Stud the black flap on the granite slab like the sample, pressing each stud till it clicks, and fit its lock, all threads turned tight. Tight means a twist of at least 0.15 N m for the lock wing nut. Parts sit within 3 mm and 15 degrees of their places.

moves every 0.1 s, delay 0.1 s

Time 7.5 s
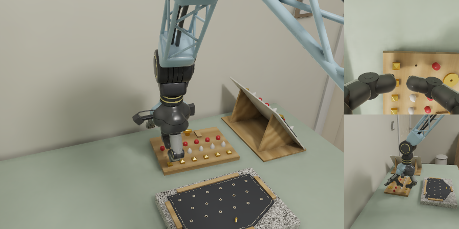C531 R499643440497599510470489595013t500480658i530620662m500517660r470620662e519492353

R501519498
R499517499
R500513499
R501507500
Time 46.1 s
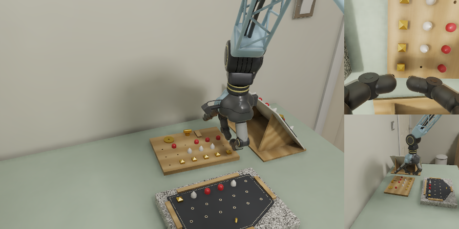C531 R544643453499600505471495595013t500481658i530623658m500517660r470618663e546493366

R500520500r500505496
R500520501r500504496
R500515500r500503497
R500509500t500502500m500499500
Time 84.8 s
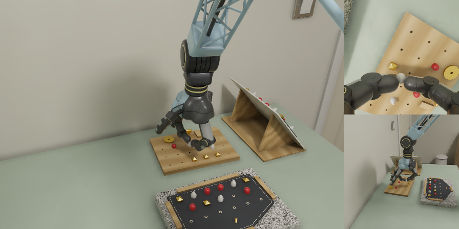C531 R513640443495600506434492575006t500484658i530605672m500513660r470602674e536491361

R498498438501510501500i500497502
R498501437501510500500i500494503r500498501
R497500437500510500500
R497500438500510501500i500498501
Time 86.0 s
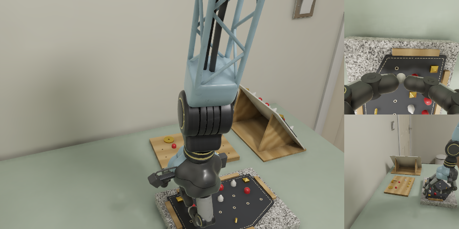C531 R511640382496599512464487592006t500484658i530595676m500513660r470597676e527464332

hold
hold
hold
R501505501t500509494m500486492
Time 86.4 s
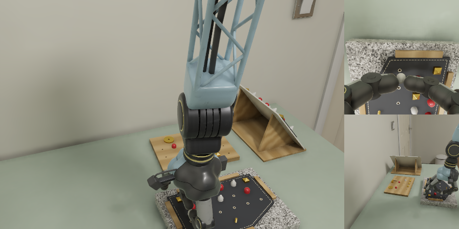C531 R511640381496599511465488593006t500484658i530595676m500513660r470597676e527464332

R501510501t500512492m500482489
R501513501
R501512500t500513492m500481489
R501510499i500500501
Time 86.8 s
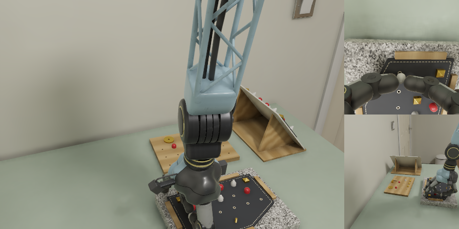C531 R511644382496599511465488593006t500484658i530595676m500513660r470597676e527466335

R500508500501500500500
R500508500502500501500
R500510500503500501500
R500510500
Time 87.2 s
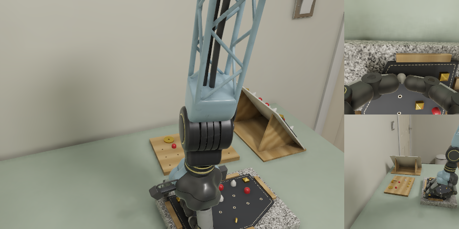C531 R511647381495599513465486592006t500485657i530595676m500514661r470597676e527468337

Rt500511494m500479487
hold
R500508501
Rt500508497m500483492
R500505501t500503499m500494498
R500503501t500499500m500500501
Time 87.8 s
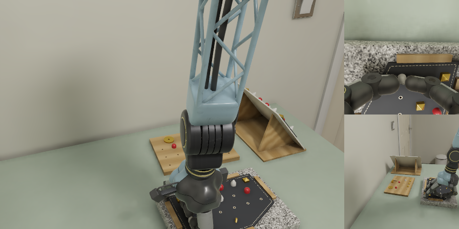C531 R511647381495599514465485592007t500485656i530595677m500515660r470597676e527469338

R500502501m500501500
R500500501t500499500
R500498500t500499500m500502500
R500497500t500498500m500502500
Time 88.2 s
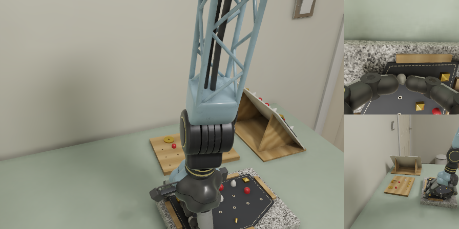C531 R511647382495599514465485592009t500484656i530595677m500515660r470597676e527469338

R500491500i500504498m500502500r500503498
R501485503t500498501i500516491r500515491
R504482518i500521487r500517490
R508485535499500500500i500520487r500516490
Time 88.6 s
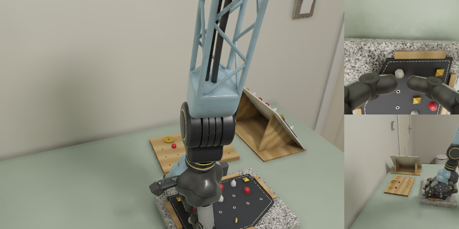C531 R512643382495599514465485592012t500482656i530604672m500517660r470605671e528466335

R511491552t500499501i500515489r500514490e507507513
R513496560499500500500i500509493r500510492
R514499563499500499500i500505495r500507494
R515500564499500499500r500504496
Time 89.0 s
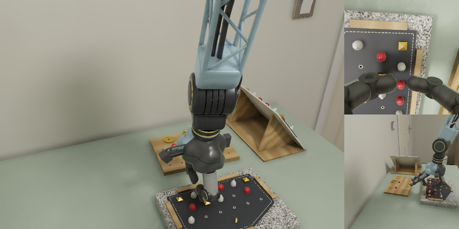C531 R516639404495599513465486593013t500481657i530623659m500518661r470621660e531468340

R514500564i500502498
R513500562500500500500i500503497r500502498
R513500556500500500500i500503497r500504496
R511501549500500500500i500505496
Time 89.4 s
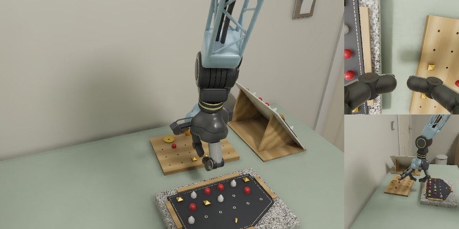C531 R522640430496599511464489593013t500481658i530620661m500518661r470621660e534478351

R509503540500500500500i500503497
R506506531r500503497
R504508519i500505496
R502507509i500503497
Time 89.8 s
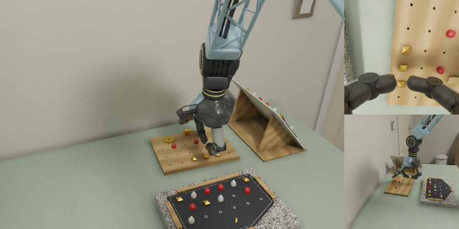C531 R525641446496599509464490593014t500481658i530619662m500518661r470622660e536488359

R500504503
Ri500505496
Ri500503497r500503497
hold
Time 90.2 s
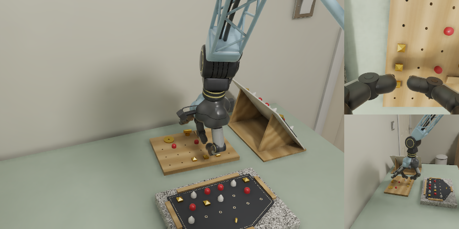C531 R526643447496599510464489593014t500481658i530620661m500518661r470621660e537490361

R501501500i500505496
R501508500i500503497r500503497
R501515500
R500520500i500505496
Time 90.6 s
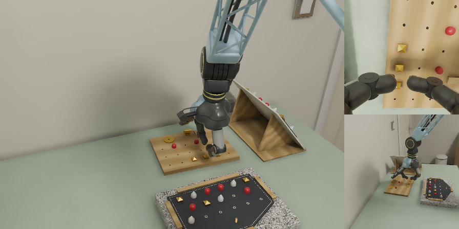C531 R526645447496599510464489593014t500481658i530620661m500518661r470620661e537491361

R500520500i500505496r500503497
R500515500
R500509500t500501500i500504497m500498499r500506495
R500504500t500505500m500494499
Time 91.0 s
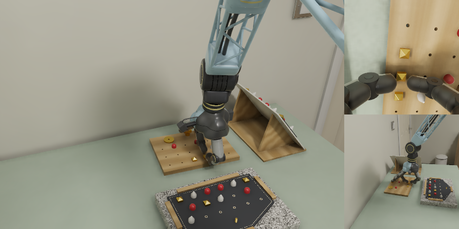C531 R526652447496599510464489593013t500481658i530623658m500518661r470618663e537496364

R500502500m500495500
Rm500495500
Rt500499500m500499500
Rt500500499i500499501m500497497r500499501
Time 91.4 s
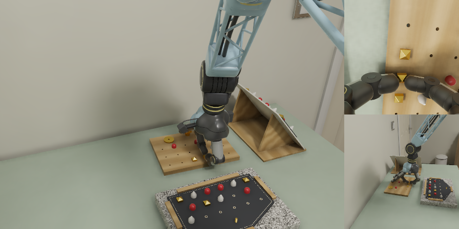C531 R526653447496599510464489593007t500484658i530624658m500514661r470624657e537497365

Ri500496503r500496503
Rt500503499i500495504m500495498r500495505
R500499500t500505498i500494505m500493497r500493505
R500497500t500506497i500492506m500491496r500492506
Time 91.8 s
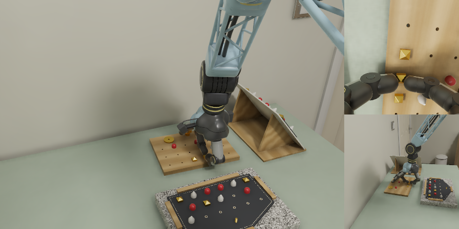C531 R526653447496599510464489593007t500483658i530619661m500513660r470620661e537497365

R500491499i500492506r500492506
R500483498i500492506r500492505
R502473492499500500500i500492505r500492505
R506468481498500499500i500492505r500492505
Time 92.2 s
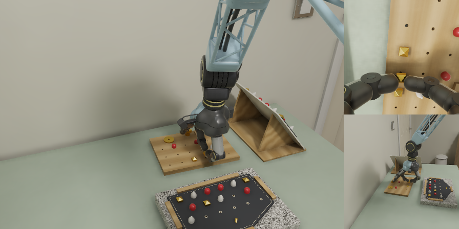C531 R526648447496599510464489593007t500483658i530611668m500513660r470610668e537494363

R511473464r500492505
R515484449498500499500i500494503r500492505
R517493442r500492504
R517498442497500499500i500496502
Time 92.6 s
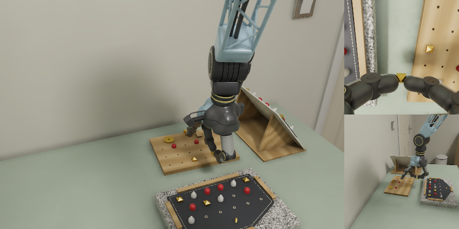C531 R531639430497600509464491593007t500483658i530602673m500513660r470601674e539480355

R516501447i500495502e504479483
R514501454r500497501
R511502463498500499500
R509503470i500497501
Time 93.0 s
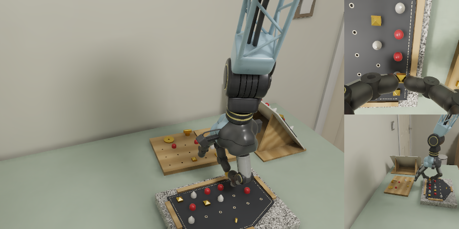C531 R537639409497600507464493593007t500483658i530597675m500513660r470595676e542470347

R506504480
R503504489
R501503496499500500500
hold
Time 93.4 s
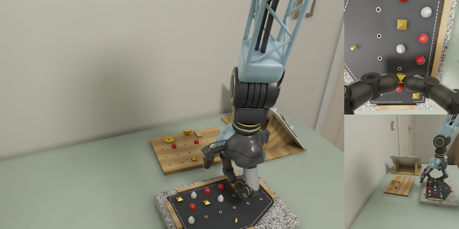C531 R539640402498600506464494593007t500483658i530594676m500513660r470594676e544468345

R500500500499500500500
hold
hold
R500505500t500507496i500501500m500490495r500501500
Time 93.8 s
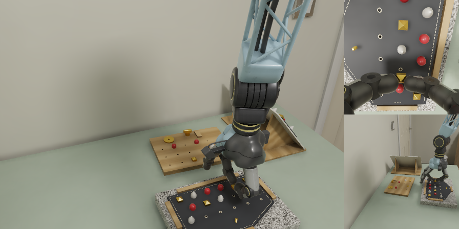C531 R539640402498600505464495593007t500483658i530594676m500513660r470594676e544468346

R500510500t500509494m500486492
R500513500t500510494m500485492
R500512500
R500509500i500499500r500499500
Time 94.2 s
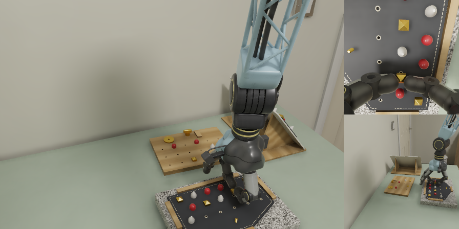C531 R539644402498600505464495593006t500483658i530595676m500513660r470596676e543470348

R500507500
R500508500
R500509500
R500508500
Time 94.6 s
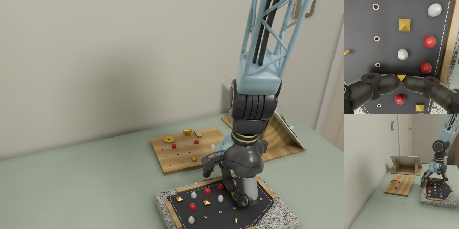C531 R539647402498600505464495593006t500484658i530594676m500513660r470594676e543473350

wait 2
R500505500t500505498m500491496
R500503500t500500501m500499500
R500502500t500499500m500500501
R500500500m500501500
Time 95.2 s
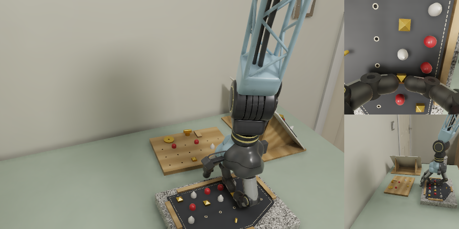C531 R539648402498600505464495593007t500483657i530594676m500514659r470594676e544473350

R500499500t500498500m500502500
R500497500t500498500
R500490500i500509496m500503500r500509496
R498483503500498500500i500519490r500517491
R490481516500493500500i500520489r500517491
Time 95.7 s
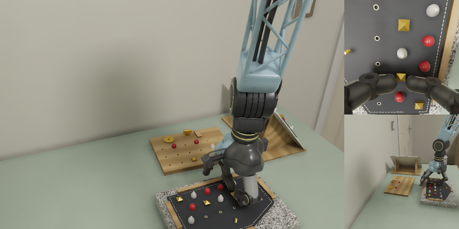C531 R539645402498600505464495593012t500481657i530599674m500516659r470599674e544472349

R479484532500487500500i500517488r500516489
R470491546500482500500t500499501i500512490r500514489
R466497553500479500500i500509493r500511491
R465500556500479500500i500506495
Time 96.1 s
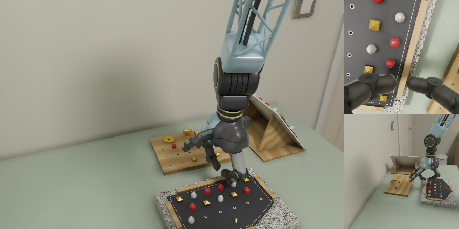C531 R530639416497600504445495584013t500481657i530620661m500517660r470619661e542472349

R464500556500479500500r500504497
R464499556501479500500i500501499e490534521
R465500555501480500500
R467501550501482501500
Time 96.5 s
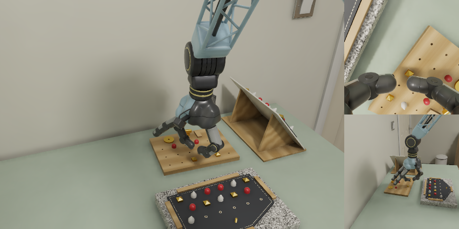C531 R515639440497600502422496563014t500480658i530624657m500517660r470625657e539485358

R472502544501483501500
R478504536501486501500
R482507528502490501500
R489509517502493501500
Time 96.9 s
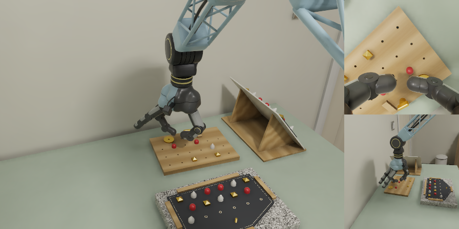C531 R504641457496600501410496544014t500480658i530624657m500517660r470625657e537501367

R495508508501496500500
R499505503501498500500
hold
hold
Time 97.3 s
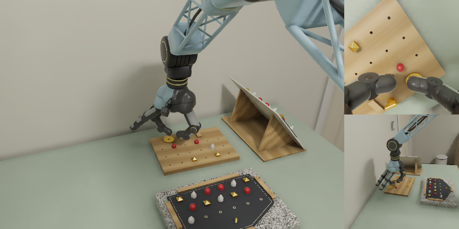C531 R502643461496600502408495538014t500480658i530624657m500517660r470625657e536508370

hold
R500507499
R500514499
R500519499
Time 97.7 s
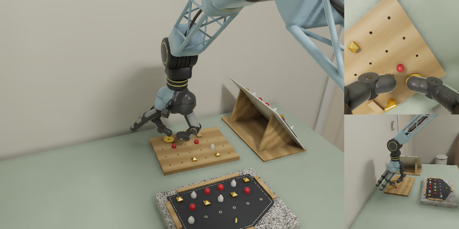C531 R502645461495600502408495539014t500480658i530624657m500517660r470625657e536508370

R500518500
R500514499
R500508500t500502500m500499501
R500505500t500505500m500496501
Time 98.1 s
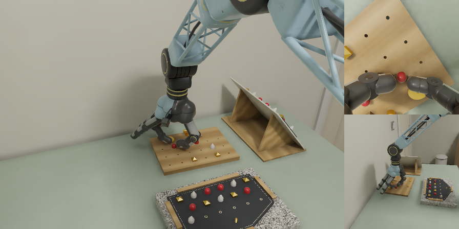C531 R502652460495600502408495539014t500480658i530624657m500517660r470625657e535512371

Rm500495500
Rt500505500m500495500
Rt500499500m500499500
Rt500501499i500497502m500496498r500498502
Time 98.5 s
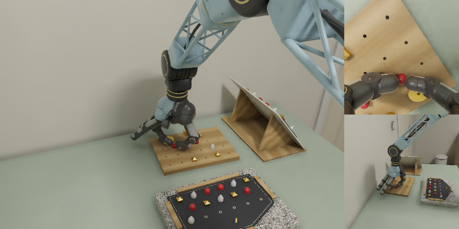C531 R502653461495600503408495539007t500484659i530624657m500515661r470625657e535513372

R500501500t500501498i500493506r500495504
Rt500502498m500496498r500494505
Ri500494505r500495504
R500499499t500504498i500493505m500493497r500494505
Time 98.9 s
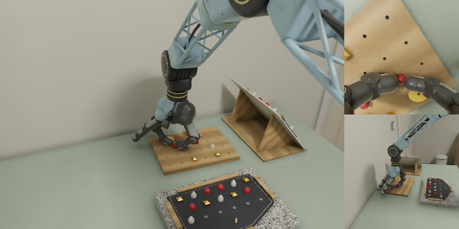C531 R502653461495600503408495539007t500483658i530618662m500514661r470620661e535513372

R500498499t500506497i500492506m500490495r500492506
R500494500t500508496i500492505m500488493r500492506
R501487500i500492505r500492505
R502477495500504501500i500492505r500492505
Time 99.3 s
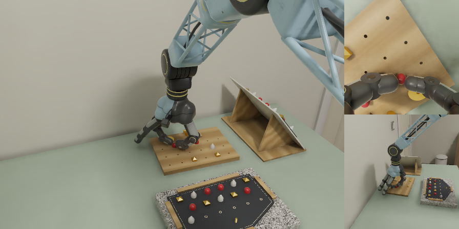C531 R502651460495600503408495539007t500483658i530609669m500514661r470612667e535512371

R504468485500509501500i500492505r500492505
R507469470500513501500i500492505r500492504
R511479453500515501500
R514491442500517501500i500496502r500495502
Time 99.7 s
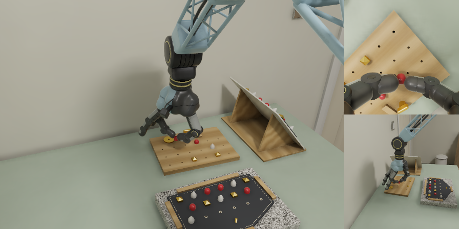C531 R504640452494600504414493551007t500484658i530600674m500514661r470601673e536499366

R515497438500517501500r500494502
R515499437500518501500
R516500436500518501500i500499500
R516500436500517501500
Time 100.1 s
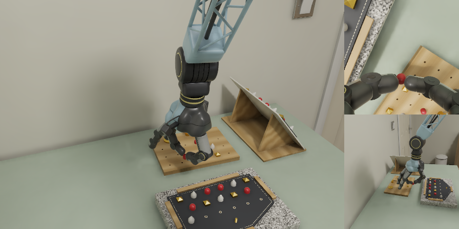C531 R510638426493600507430490571007t500484658i530597676m500514661r470595676e536481354

R515500437500517500500i500498501r500500501
R514500441500517500500
R512500446500515500500
R511501454500512500500
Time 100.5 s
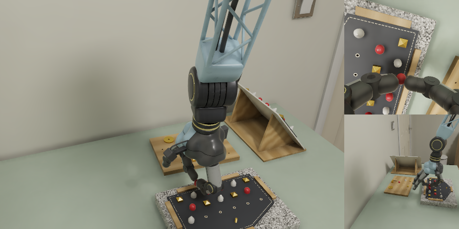C531 R516638400494599510450488586007t500484658i530595676m500514661r470595676e535468342

R510502463500510500500
R506504473500508500500
R504505483499505500500
R502504491499503500500
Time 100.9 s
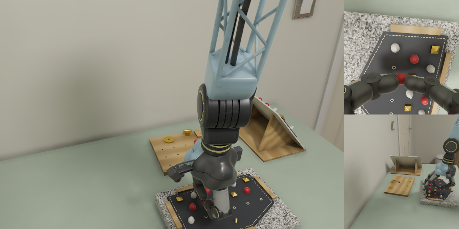C531 R520639386495599512463487592007t500484658i530595677m500514661r470595677e535463336

R501502497
hold
hold
hold
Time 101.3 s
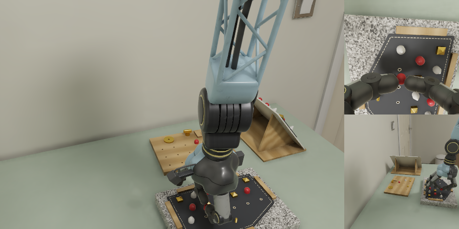C531 R520640385495599511464488593007t500484658i530595677m500514661r470595677e534463336

hold
R500505500
R500510500t500511493i500501499m500483490r500501499
R501513500t500512493i500500499m500481489
R500512500t500513492r500500499
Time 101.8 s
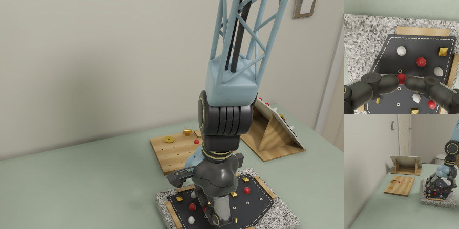C531 R520642385496599511464488593007t500484658i530595677m500514661r470595676e534465338

R500510499
R500508500m500480488
R500508500502500501500r500500501
R500510499503500501500
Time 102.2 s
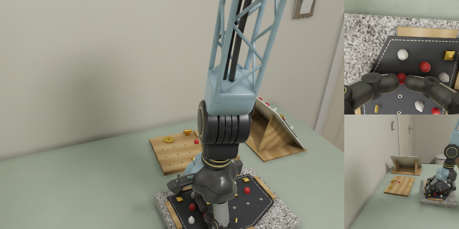C531 R520646385496599511464488593007t500484658i530595676m500514661r470595676e534468341

R500510499
R500509500
hold
hold
